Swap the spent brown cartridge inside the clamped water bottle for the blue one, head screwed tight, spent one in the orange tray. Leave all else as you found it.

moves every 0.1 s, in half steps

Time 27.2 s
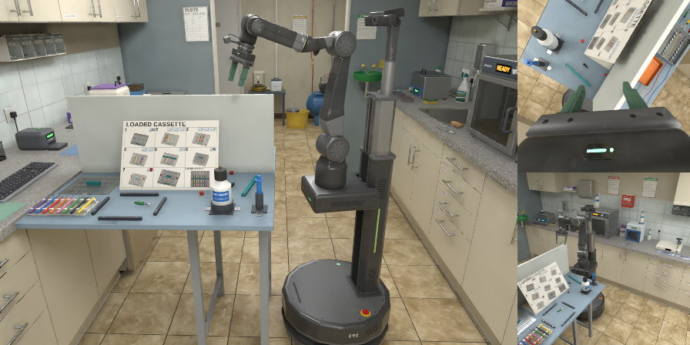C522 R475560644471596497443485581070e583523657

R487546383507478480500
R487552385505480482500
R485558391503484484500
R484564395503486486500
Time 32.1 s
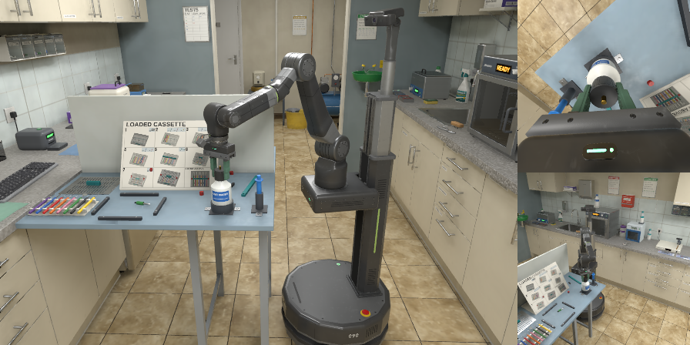C522 R463632572500600500416500554044e537540617

R500498502500382500500
R500498502500382498500
R500498502500380498500
R500498502500380498500
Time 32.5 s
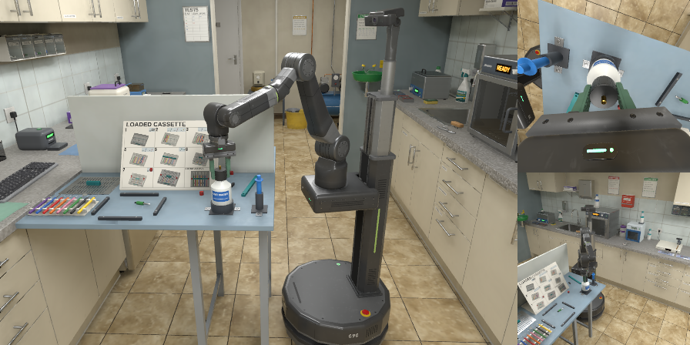C522 R463632572499600500409500459044e537540617

R500498502500380498500
R500498502500380498500
R500498502500380498500
R500498502500382500500
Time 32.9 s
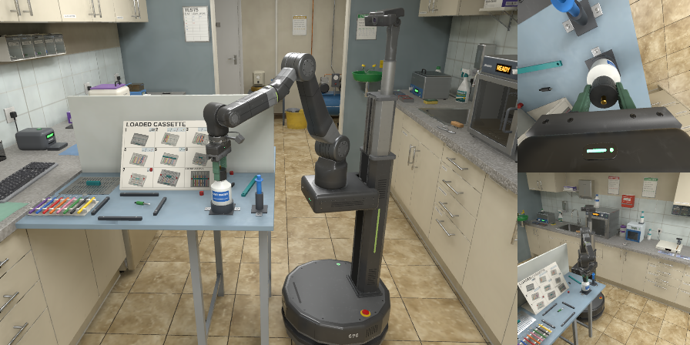C522 R463632572500600500476500403044e537540617

R500498502500382500500
R500498502502380500500
R500498502502380500500
R500498502502380500500
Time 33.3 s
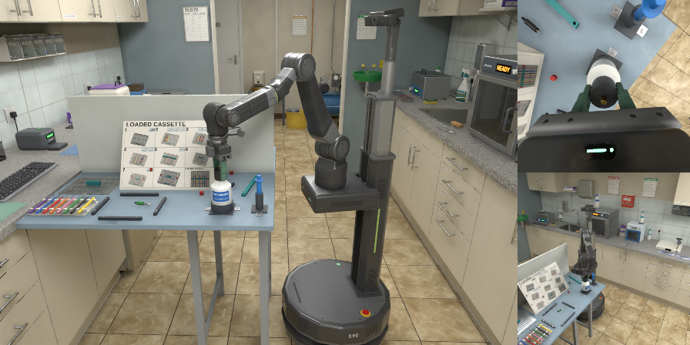C522 R463632572500600500551500414044e537540617

R500498502500380500500
R500498502500380500500
R500498502500380500500
R500498502500380500500
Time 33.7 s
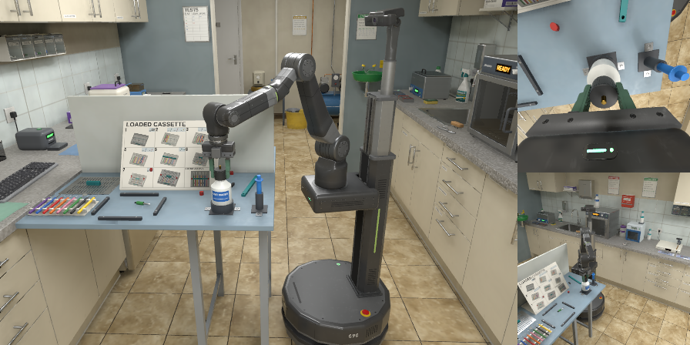C522 R463632571500600500599500487044e537540617

R500498502500380502500
R500498502500380502500
R500498502500380500500
R500498502500380500500
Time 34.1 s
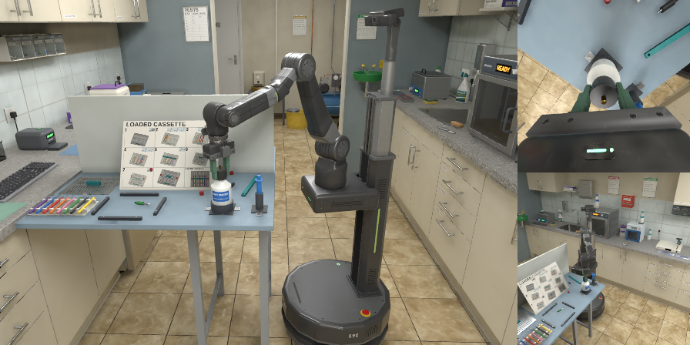C522 R463632572500600500564499577044e537540617

R500498502500380502500
R500498502500380500500
R500498502500382500500
R500498502498390500513
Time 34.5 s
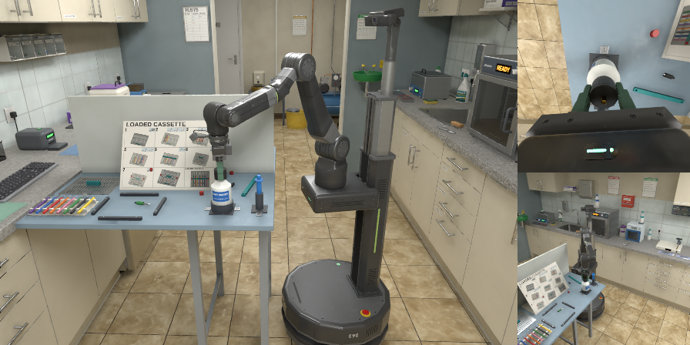C522 R463632572500600501480500598044e537540617

R500498502498430500500
R500498502500474500500
hold
hold
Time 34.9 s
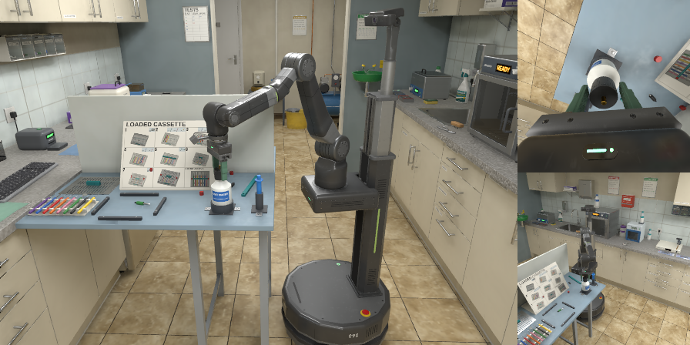C522 R463632572500600501450500587057e537540617

hold
hold
hold
R502500502500550500500
R502500502500600500500
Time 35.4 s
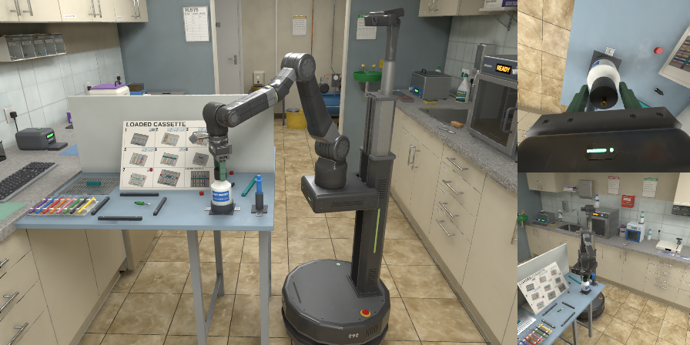C522 R463632572500600500464500593057e537540617

R502500502500618502500
R502498502500618502500
R502498502500620500500
R502498502500620500500
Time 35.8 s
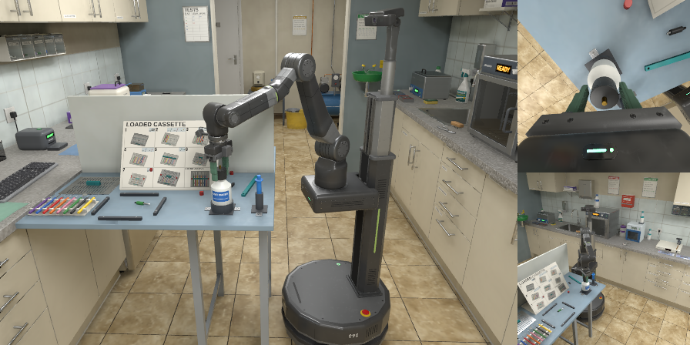C522 R463632571500600500559500581057e537540617

R502498504500620500500
R502498504500620500500
R502498502500620500500
R502498502500618500500
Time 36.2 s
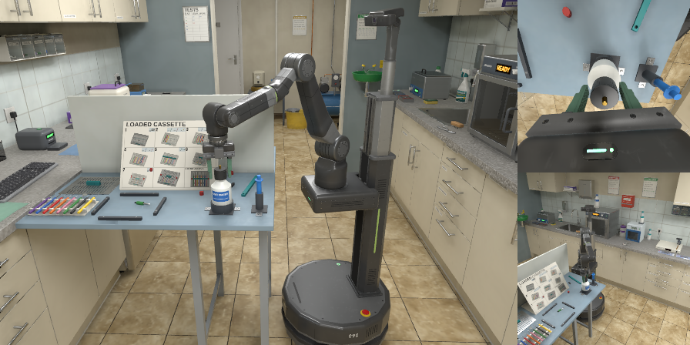C522 R463632572500600500600500504057e536540617

R502498502500618500500
R502498502500620500500
R502498502500620500500
R504498502500620500500
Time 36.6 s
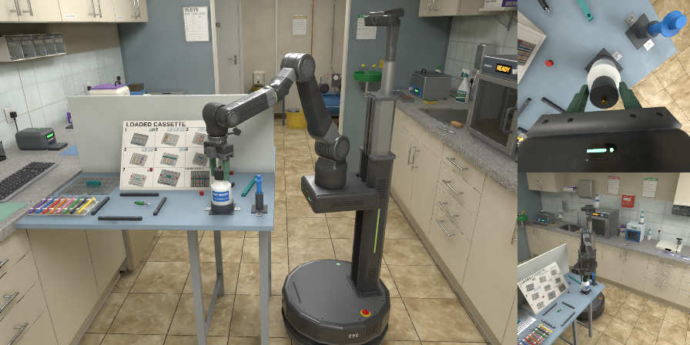C522 R463632571501600500565500424057e536540617

R504498502500620500500
R502498502500618500500
R502498504500618500500
R502498504500620500500
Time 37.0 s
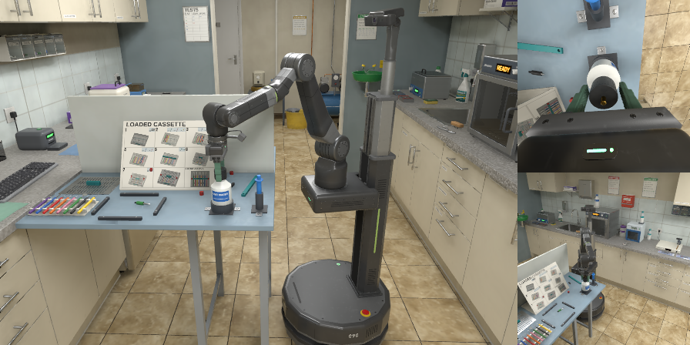C522 R463632572501600500493500400057e536540617

R502496502500620502500
R502496502500620502500
R502498502500620500500
R502498502500620500500
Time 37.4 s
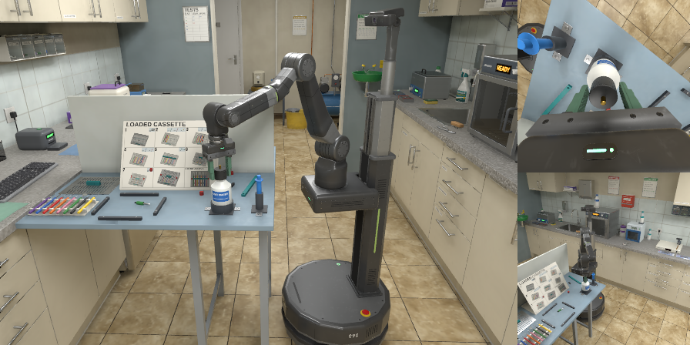C522 R463632572500600500412500453057e537540617

R502498502500618500500
R502498502500618500500
R502498502500620500500
R502498502500612502478
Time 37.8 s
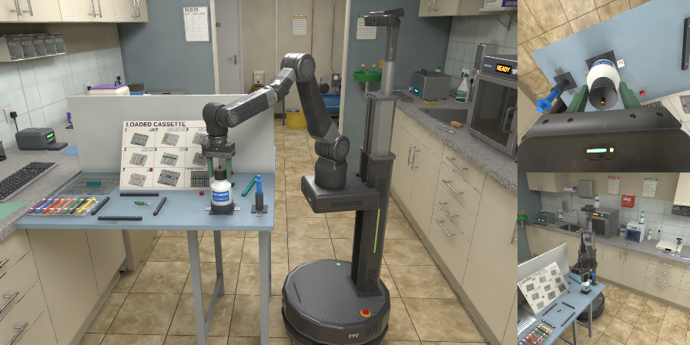C522 R463632571501600500404500529057e536540617

R502498504500570502500
hold
R502498502
hold
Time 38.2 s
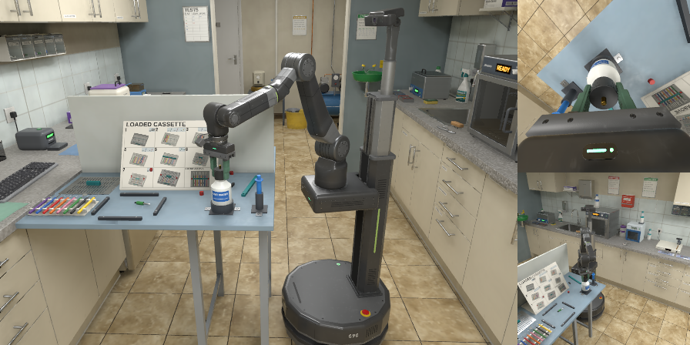C522 R463632572500600500418500557044e537540617

hold
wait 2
R500498502500450500500
R500498502500400500500
R500498502498382500500
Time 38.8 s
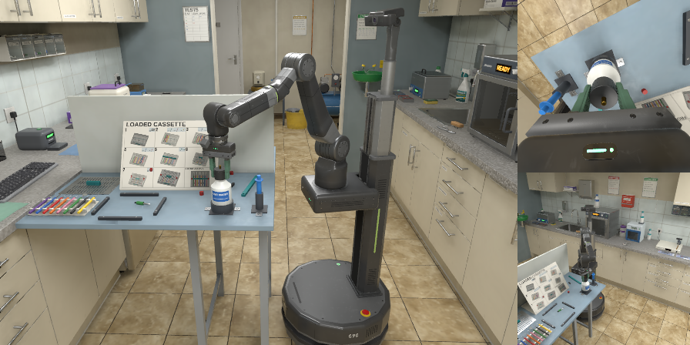C522 R463632572500600500406500535044e537540617

R500498502500380500500
R500498502500380500500
R500498502500380500500
R500498502500380500500
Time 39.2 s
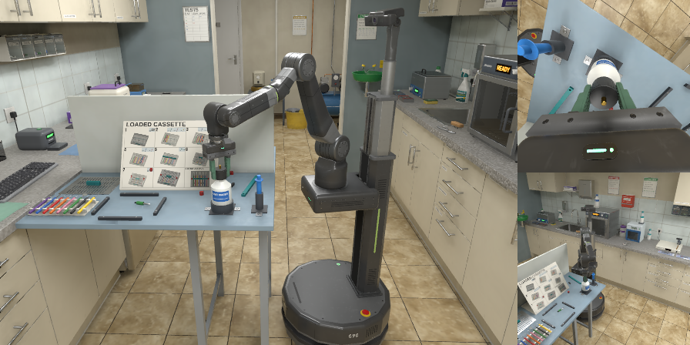C522 R463632572500600500420500440044e537540617

R500498502500380500500
R500498502500378500500
R500498502500378500500
R500498502500380500500
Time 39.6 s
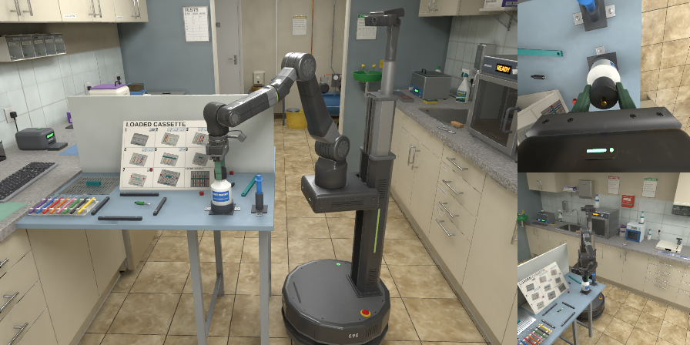C522 R463632572500600500498500400044e537540617

R500498502500380500500
R500498502500380500500
R500498502500380500500
R500498502500378500500
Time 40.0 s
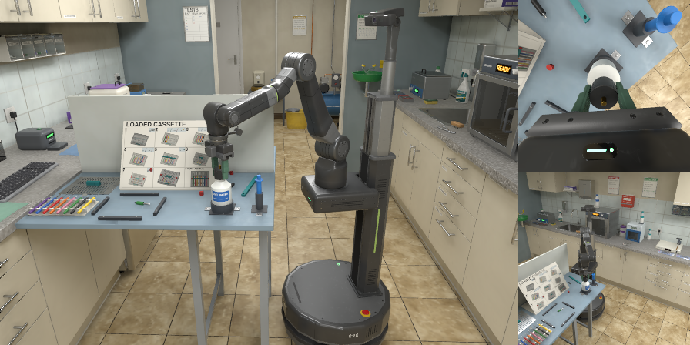C522 R463632572500600500576500435044e537540617

R500498502500378500500
R500498502500380500500
R500498502500380500500
R500498502500380500500
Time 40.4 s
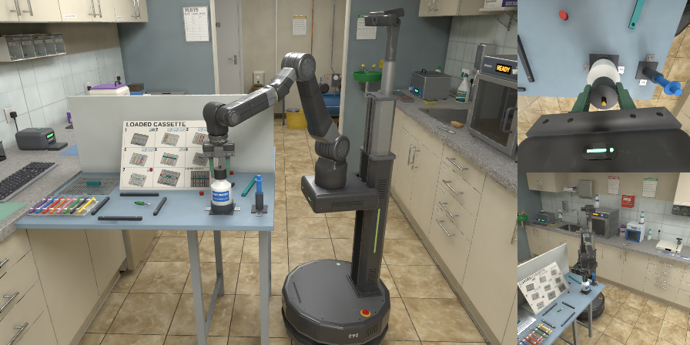C522 R463632572500600500600500508044e537540617

R500498502500380500500
R500498502500378500500
R500498502500378502500
R500498502500380502500
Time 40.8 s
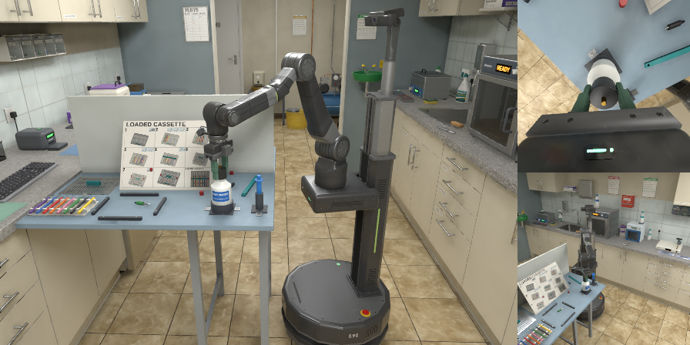C522 R463631572500600500555500583044e537540617

R500498502500380500500
R500498502500380500500
R500498502500388500513
R500498502500430500500
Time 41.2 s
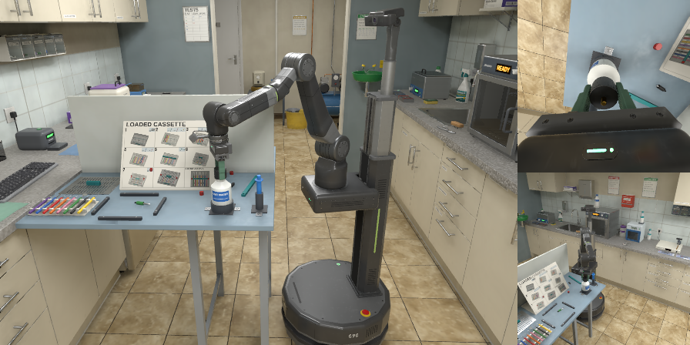C522 R463631572500600500461500592044e537540617

R500498502500474500500
hold
hold
hold
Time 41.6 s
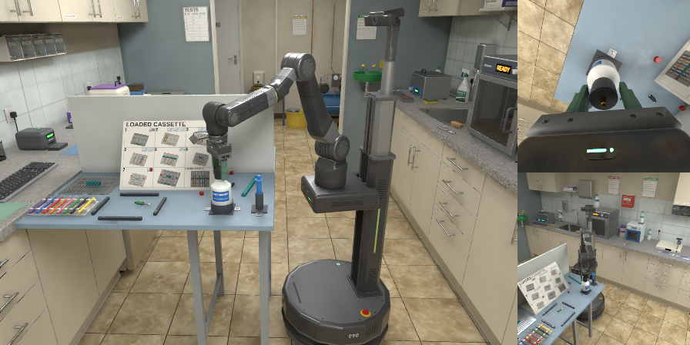C522 R463631571500600500450500587057e537540617

hold
hold
R504498502500550500500
R504498502500600502500
R502498502500618502500
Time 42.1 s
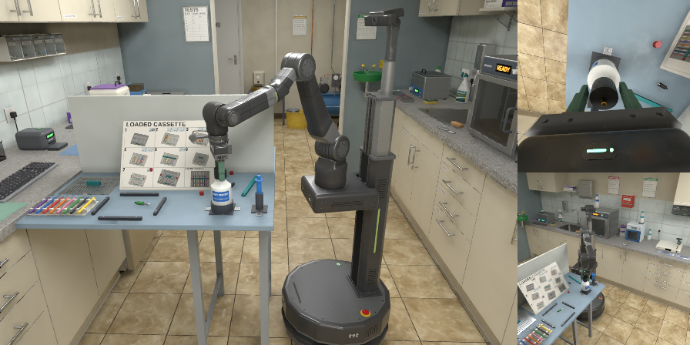C522 R463631571500600500474500596057e537540617

R502498504498620500500
R502498504498620500500
R502496502500620500500
R502498502500620500500
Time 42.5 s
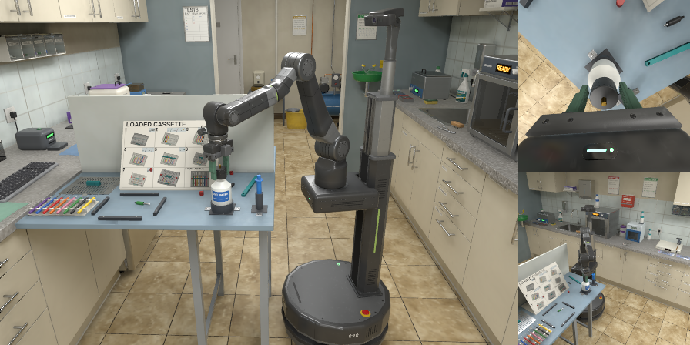C522 R463631572500600500568500574057e537540617

R502498502500620500500
R502498502500620500500
R502498502500618500500
R504498502500618500500
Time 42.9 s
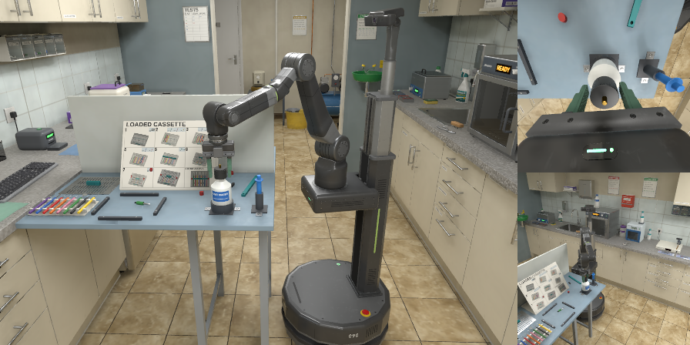C522 R463631571500600500600500493057e537540617

R504498502500620500500
R502498502500620500500
R502498504500620500500
R502498504500620500500
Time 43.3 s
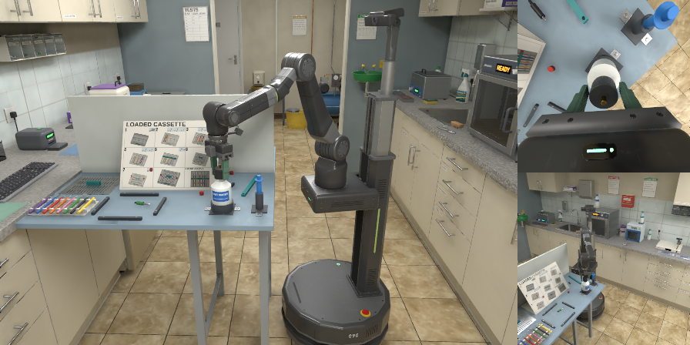C522 R463631572500600500556500417057e537540617

R502498502500620500500
R502498502500618500500
R502498502498618500500
R502498502498620500500
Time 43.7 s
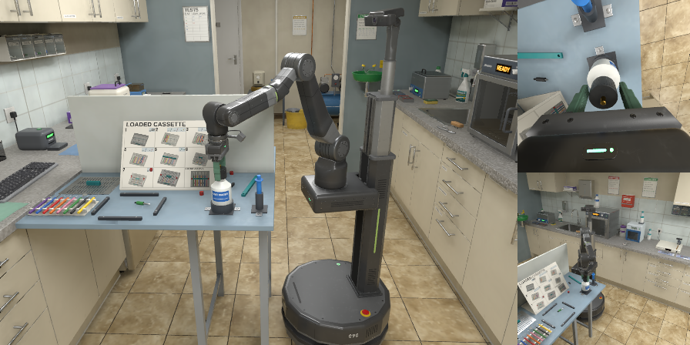C522 R463631571500600500471500404057e537540617

R502498502500620500500
R502498502500620500500
R502498502500620500500
R502496504500620500500
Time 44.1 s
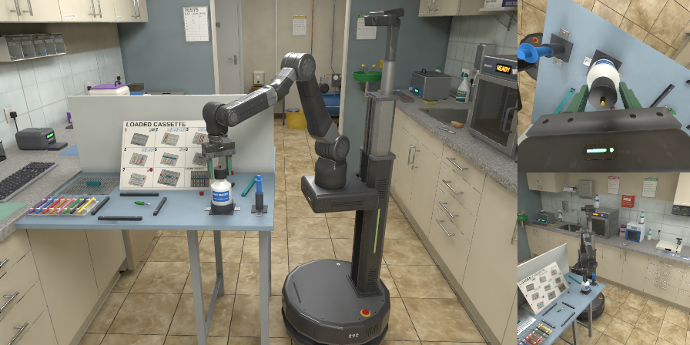C522 R463631571501600500407500464057e537540617

R502498504500618502500
R502498502500618502500
R504498502500612500478
R502498502500570500500
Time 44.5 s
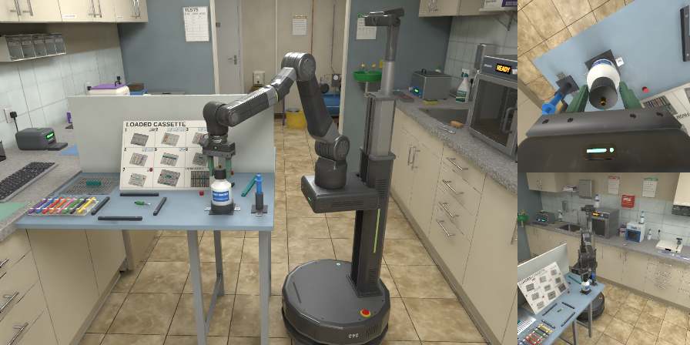C522 R463631572500600500412500548057e537540617

R502498502500524500500
R502498502500504500500
hold
hold
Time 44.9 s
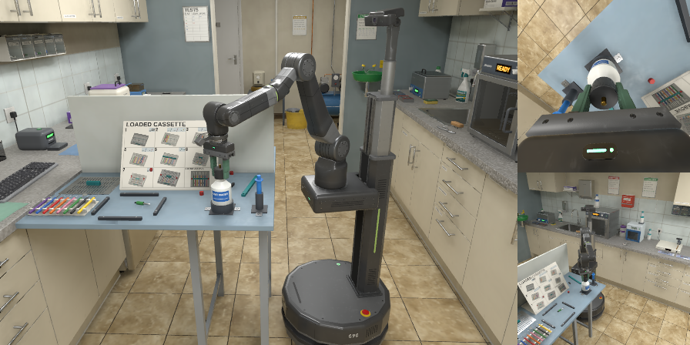C522 R463631571500600500418500558044e537540617

R502498502500450500490
R502498502500400500500
R502498502500382500500
R502498502500380500500
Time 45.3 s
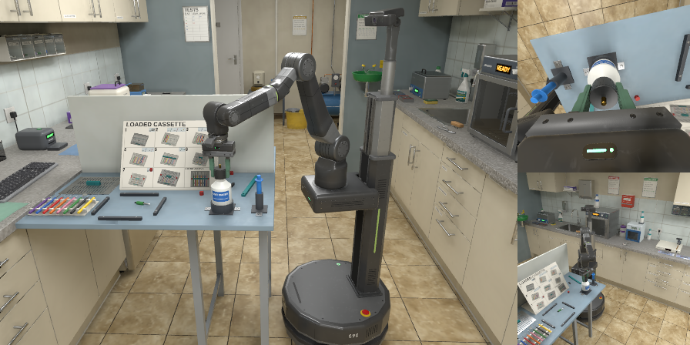C522 R463631571500600500401500514043e537540617

R502498502500380500500
R502498502500380500500
R502498502500380500500
R502496502500380500500
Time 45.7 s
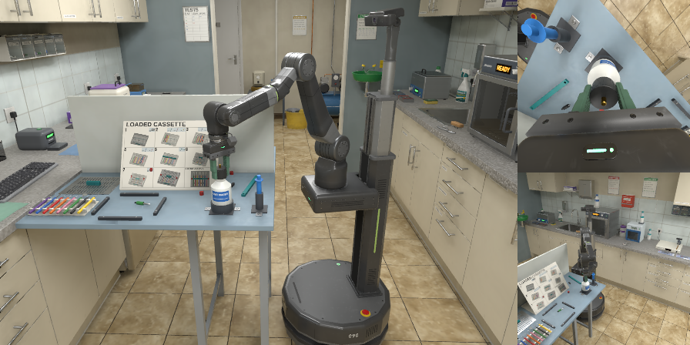C522 R463631572500600500436500423043e537540617

R502496502500380500500
R502496502500380500500
R502496502500380500500
R502498502500380500500
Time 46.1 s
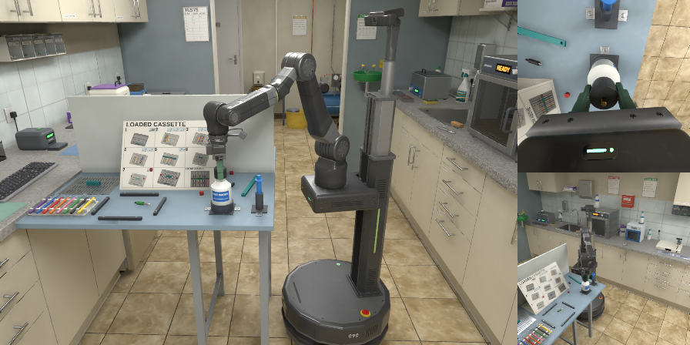C522 R463631572500600500520500402043e537540617

R502498502500380500500
R502498502500380500500
R500498502500380500500
R500498502500382500500
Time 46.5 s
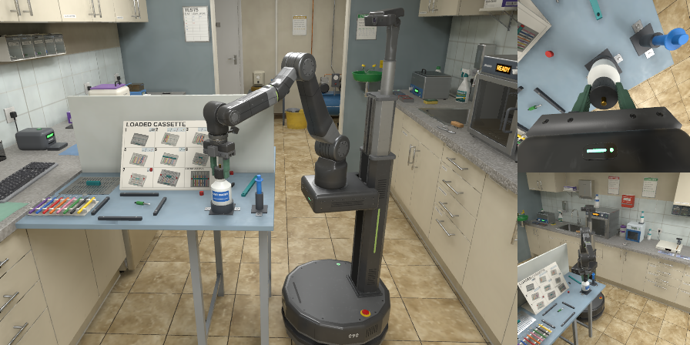C522 R463631572500600500589500455043e537540617

R500498502500382500500
R502498502500380500500
R500498502500380500500
R500498502500380500500
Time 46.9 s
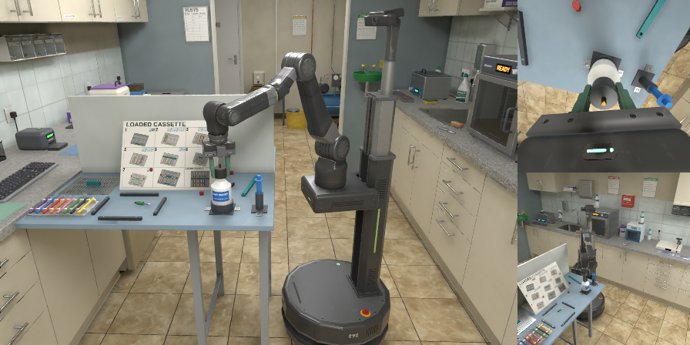C522 R463631572500600500595500531043e537540617

R500498502500380500500
R500496502500380500500
R500496502500380500500
R502496502500380500500
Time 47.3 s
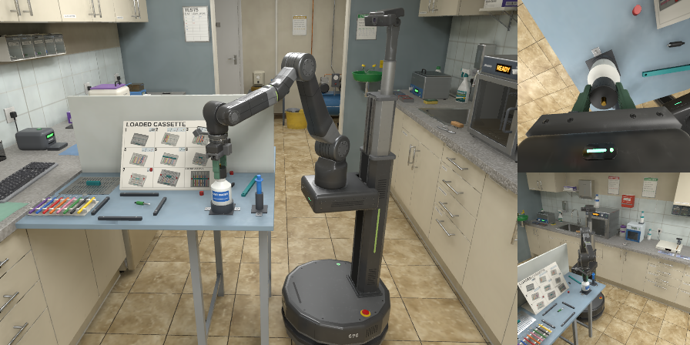C522 R463631572500600500524500597043e537540617

R502496502500380500500
R502498502500388500513
R502498502500430500500
hold
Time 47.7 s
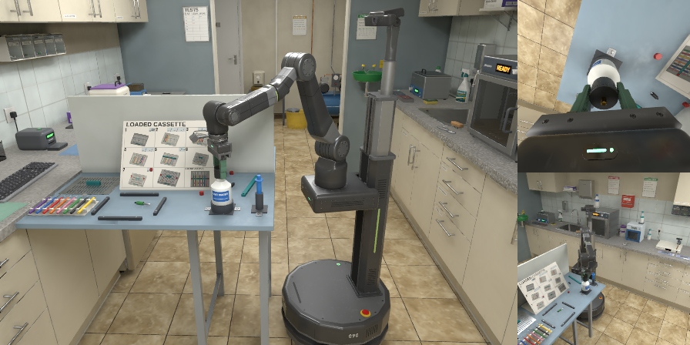C522 R463631572500600500452500588057e537540617

hold
R502498502500500500500
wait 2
R502498504500550500500
R502498504500600500500
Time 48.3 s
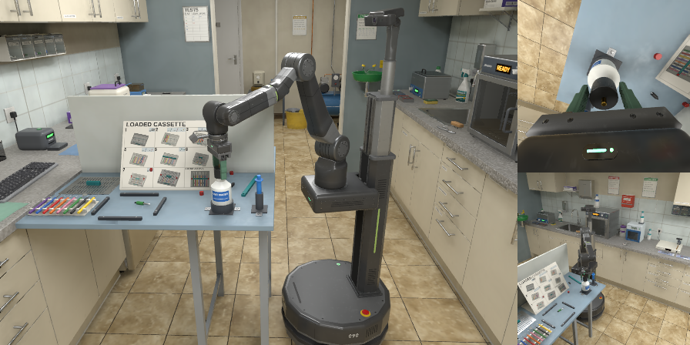C522 R463631572500600500463500593056e537540617

R502498502500618502500
R502496502500618502500
R504496502500618500500
R504498502500620500500
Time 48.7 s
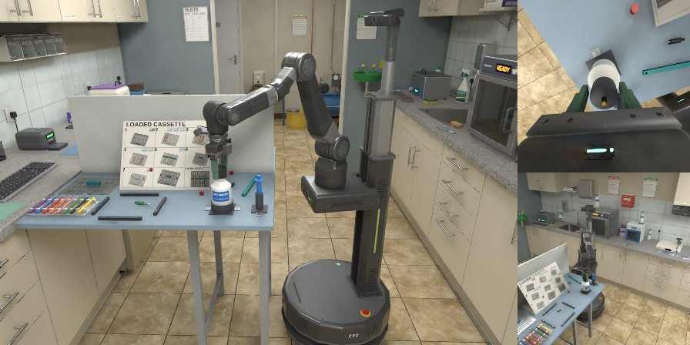C522 R463630572500600500549500587056e537540617

R502500502500620500500
R502498502500612500478
R502498504500570500500
hold
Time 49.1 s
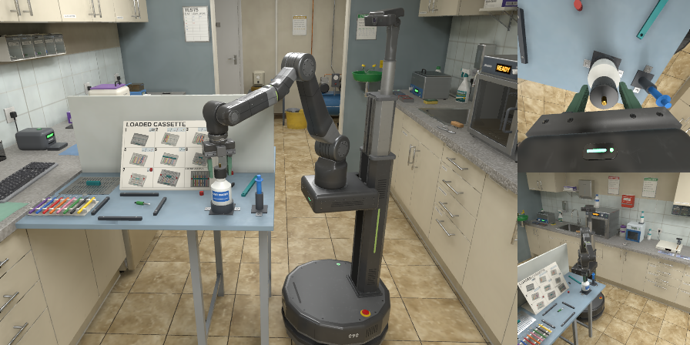C522 R463631572500600500595500531056e537540617

hold
R502498502500500500500
hold
hold
hold
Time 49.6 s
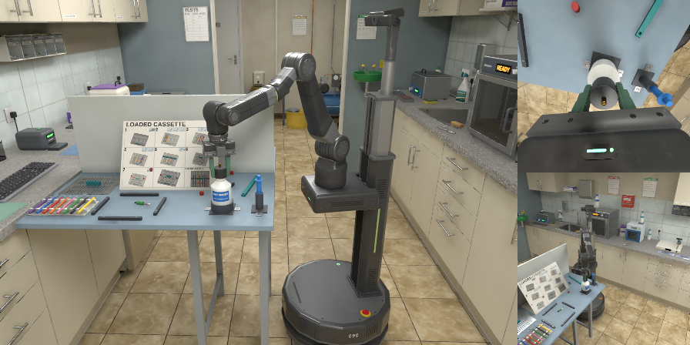C522 R463631572500600500596500529044e537540617

R502494502500450500500
R502492502500400500500
R502492502500382500500
R502492502498382500500
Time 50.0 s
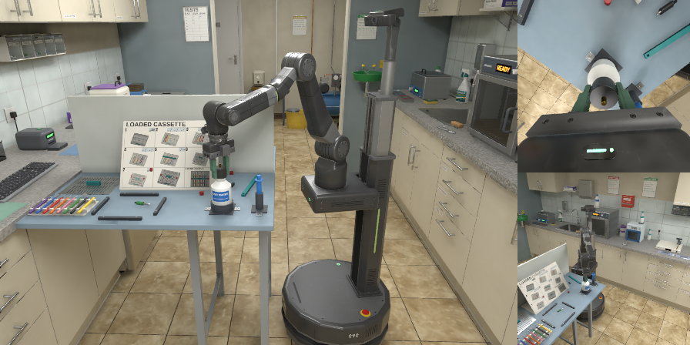C522 R463631572500600501564500577044e537540617

R502492502498382500500
R502492502500380500500
R502492502500380500500
R502492502500388500500
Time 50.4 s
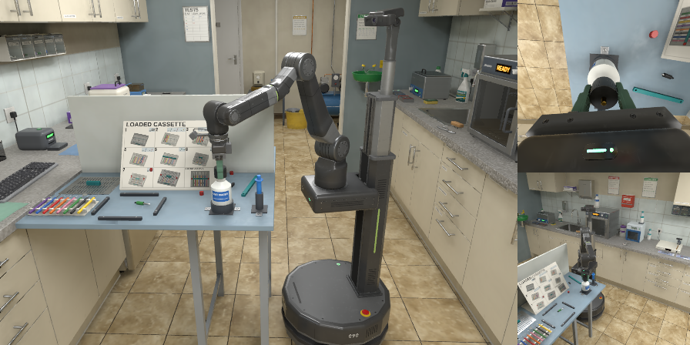C522 R463631572500600500491500600044e537540617

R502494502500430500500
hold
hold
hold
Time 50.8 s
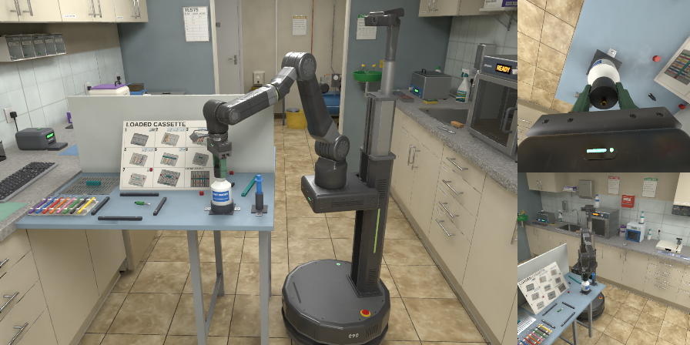C522 R463630571500600500451500587044e537540617

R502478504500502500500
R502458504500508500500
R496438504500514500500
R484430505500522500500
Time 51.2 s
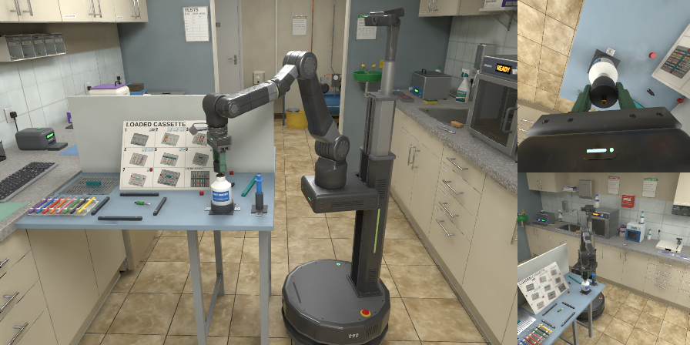C522 R462622572500600500456500590045e539539619

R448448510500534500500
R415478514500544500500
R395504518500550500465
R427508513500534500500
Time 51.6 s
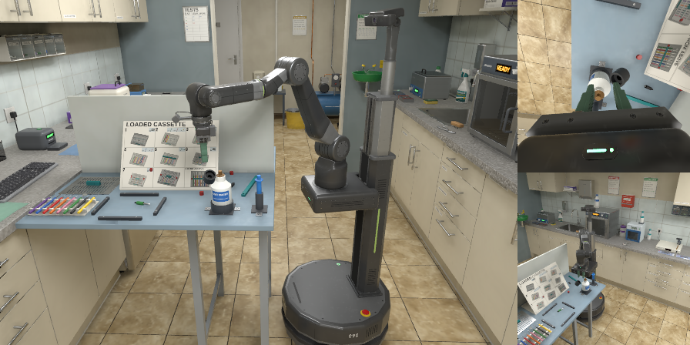C522 R446616574500600500485499599034e528545616

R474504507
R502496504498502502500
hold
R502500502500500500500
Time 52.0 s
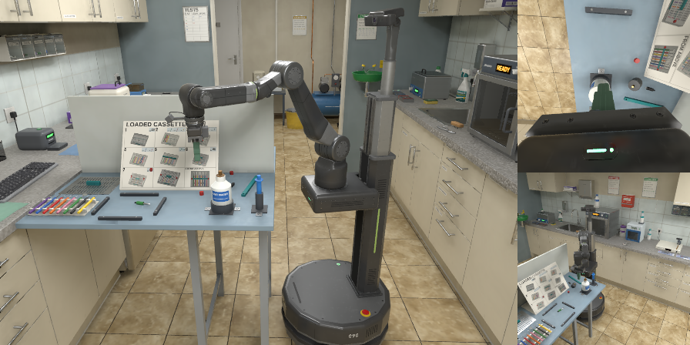C522 R443616575500600500491500600000e525547616

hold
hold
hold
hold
